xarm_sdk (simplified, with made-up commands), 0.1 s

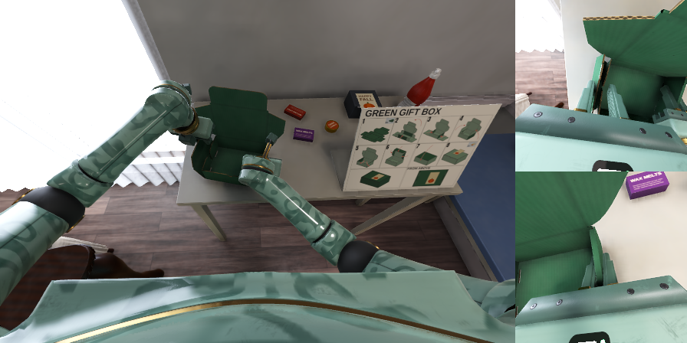R 514 -35 24, 66 -15 -73, -21 -98 1, 8. L 536 160 114, 34 -5 -94, -22 -98 -3, 25. Base. Camera 147 -1 583, 50 -1 -87, -2 -100 0
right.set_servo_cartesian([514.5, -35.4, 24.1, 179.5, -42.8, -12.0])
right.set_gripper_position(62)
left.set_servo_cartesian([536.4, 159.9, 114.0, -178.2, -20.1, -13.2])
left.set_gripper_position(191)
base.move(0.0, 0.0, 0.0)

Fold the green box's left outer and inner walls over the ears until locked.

right.set_servo_cartesian([514.8, -37.2, 4.4, 179.0, -43.0, -11.2])
right.set_gripper_position(52)
left.set_servo_cartesian([542.3, 165.3, 111.7, -180.4, -20.0, -12.5])
left.set_gripper_position(190)
base.move(0.0, 0.1, 0.0)
